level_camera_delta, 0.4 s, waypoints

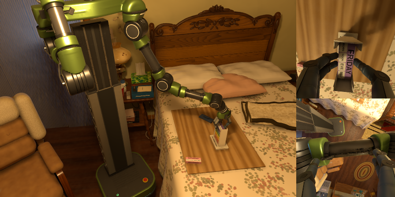R -388 259 867, 0 100 0, 49 0 -87, 126, tips 0 -75 146, 12 74 147, -12 74 147. L 438 982 1077, -4 100 0, 100 4 6, 34, tips 0 26 145, 12 -25 147, -12 -25 147. Base. Camera 1881, -4 55 83, 100 7 0

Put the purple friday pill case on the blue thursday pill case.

R500500500t500500500i500500500m500500500 L497437498500498500528t500516500i500485500m500485500 B500500500
